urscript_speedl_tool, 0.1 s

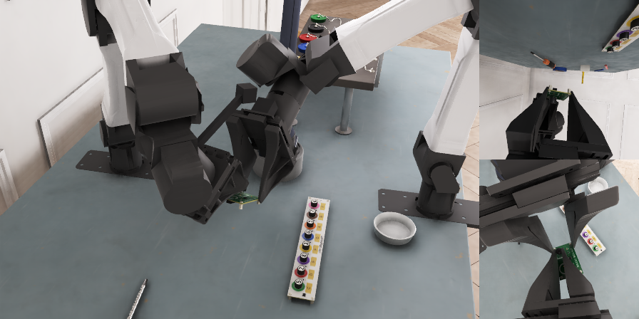R 4 466 616, 42 85 32, 76 -14 -63, 11. L 21 491 622, -44 42 -79, 84 -10 -53, 39. Camera 1366, 0 57 82, 100 -1 0

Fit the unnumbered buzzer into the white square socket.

speedl(in_tool([-0.001, -0.009, 0.001, 0.03, -0.01, 0.00]), a=5) # right
rq_move(253) # right
speedl(in_tool([0.002, -0.007, 0.000, 0.05, 0.02, 0.06]), a=5) # left
rq_move(157) # left
